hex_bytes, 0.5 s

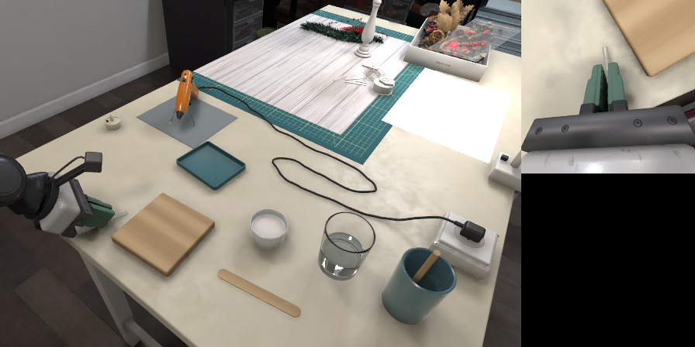R -255 494 400, 52 77 36, 57 0 -82, 5. Camera 518, 4 68 73, 100 -7 0

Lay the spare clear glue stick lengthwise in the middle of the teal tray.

B1D7AF7B05B580EAB7F1F
